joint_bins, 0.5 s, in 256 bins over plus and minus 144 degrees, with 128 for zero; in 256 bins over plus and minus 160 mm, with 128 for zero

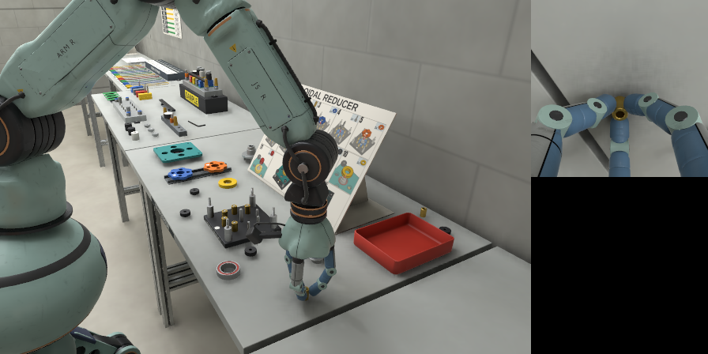R joints 54 39 102 12 35 -84, 269 -416 824, -1 0 -100, 93 36 -1, 10, tips 0 -12 148, 11 7 148, -12 7 148. Torso joints 253. Base. Camera -169 -784 1305, 62 66 -42, 73 -68 0

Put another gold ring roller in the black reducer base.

125 124 132 128 128 129 0 128 134 125 122 125 124 135 124 123 128 128 128 128
